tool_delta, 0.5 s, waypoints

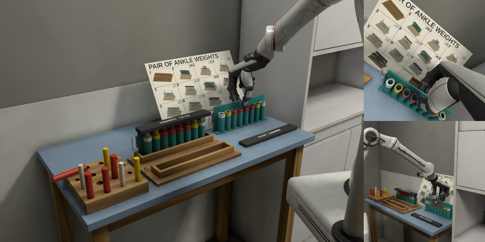R 224 453 1310, 0 100 0, -56 0 83, 20, tips 22 43 176, 34 83 179, 9 85 178, -14 57 94, -30 56 84. Base. Camera 1357, -1 38 93, 100 1 0

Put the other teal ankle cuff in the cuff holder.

R500499503500500500483t499508500i500490500m500490500r500500500l500500499 B500500500
